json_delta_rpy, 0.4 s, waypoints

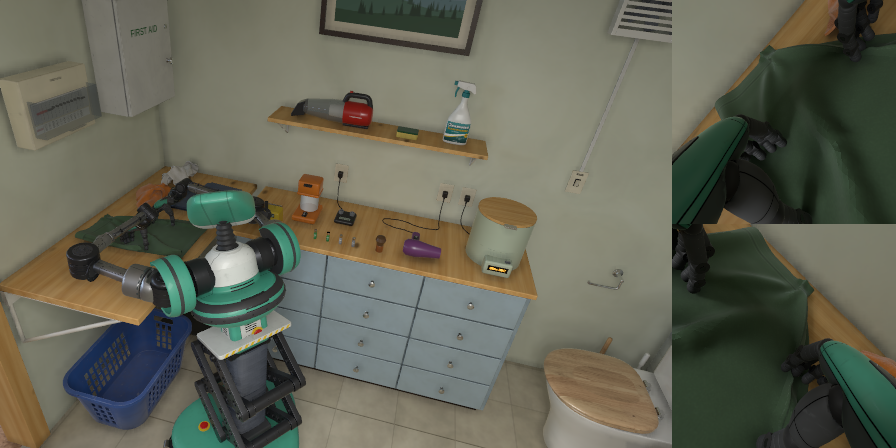R 720 -6 878, 0 1 -100, 73 69 0, 76, tips 15 3 125, 21 93 126, 4 96 125, -13 93 122, -27 94 107. L 611 141 878, 0 0 -100, -94 -34 0, 78, tips 15 -2 126, 21 -94 126, 4 -96 125, -13 -93 122, -28 -94 107. Base. Camera -1049 586 2011, 62 -58 -52, -63 -77 10

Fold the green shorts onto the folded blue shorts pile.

{"right": {"position": {"x": 0.7, "y": 0.1, "z": -3.5}, "rotation": {"roll": -0.1, "pitch": 0.2, "yaw": 0.0}, "grip": 0.46, "thumb": {"thumb_x": 1.7, "thumb_y": 24.9, "thumb_z": -2.0}, "index": {"index_x": 0.0, "index_y": -13.7, "index_z": 0.0}, "middle": {"middle_x": 0.0, "middle_y": -9.8, "middle_z": -0.1}, "ring": {"ring_x": 0.0, "ring_y": -4.3, "ring_z": 0.0}, "little": {"little_x": 0.0, "little_y": -3.4, "little_z": 1.5}}, "left": {"position": {"x": 0.4, "y": 0.2, "z": -3.4}, "rotation": {"roll": 0.1, "pitch": 0.1, "yaw": 0.0}, "grip": 0.28, "thumb": {"thumb_x": 2.0, "thumb_y": -35.2, "thumb_z": -4.3}, "index": {"index_x": 0.0, "index_y": 20.0, "index_z": -0.6}, "middle": {"middle_x": 0.0, "middle_y": 13.9, "middle_z": -0.5}, "ring": {"ring_x": 0.0, "ring_y": 5.1, "ring_z": 0.0}, "little": {"little_x": 0.0, "little_y": 4.4, "little_z": 2.1}}}
